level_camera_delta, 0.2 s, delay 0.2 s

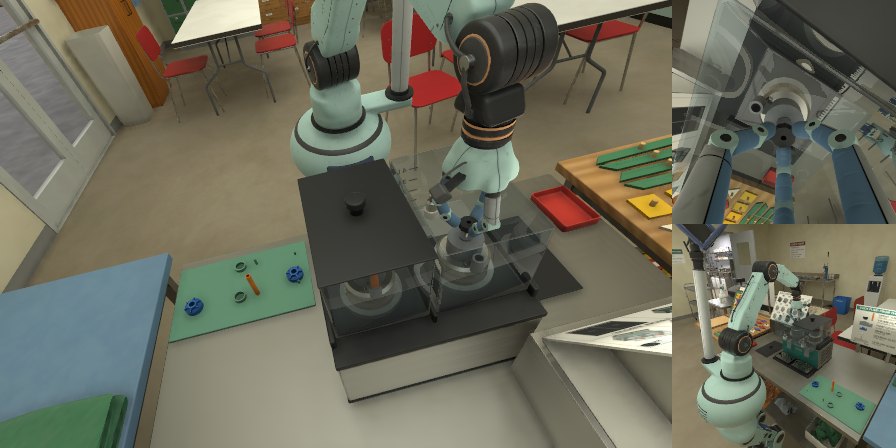R 155 391 368, 0 100 0, -21 0 98, 22, tips 0 -19 147, 17 9 146, -16 9 146. Base. Camera 1418, -10 70 70, 99 15 0

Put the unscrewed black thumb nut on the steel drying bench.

R503464511500526500485t500511495i490492495m507492496 B500500500
